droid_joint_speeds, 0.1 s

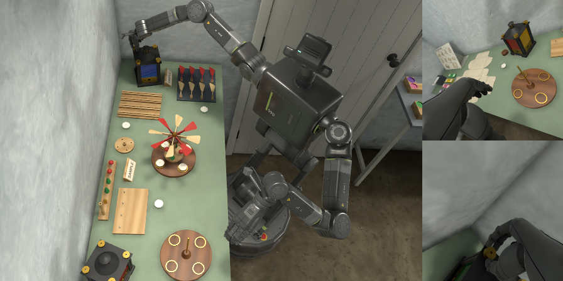R joints -7 109 -50 63 94 -42 87, 170 -856 177, 0 0 -100, -27 -96 0, 18, tips 10 30 124, 24 62 125, 6 63 125, -9 40 60, -21 40 54. L joints 55 39 -37 116 43 -103 45, 483 203 287, 0 0 -100, -100 0 0, 96, tips 15 12 123, 21 -106 124, 4 -106 125, -13 -107 122, -28 -104 102. Torso joints 362. Base. Camera 995 432 1521, -45 -37 -81, -74 67 10

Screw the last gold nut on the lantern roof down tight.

[0.76, 0.25, -1.13, 0.47, 0.15, 1.32, -1.15, 0.80, -0.002, -0.011, 0.002, 0.003, 0.010, 0.000, 0.001, 0.013, 0.003, 0.000, 0.000, 0.000, 0.000, 0.000, 0.000, -0.01, 0.01, 0.01, 0.01, 0.01, 0.00, 0.00, 0.00, 0.000, 0.000, 0.000, 0.000, 0.000, 0.000, 0.000, 0.000, 0.000, 0.000, 0.000, 0.000, 0.000, 0.000, 0.000, 0.000, 0.000, 0.000, 0.00]
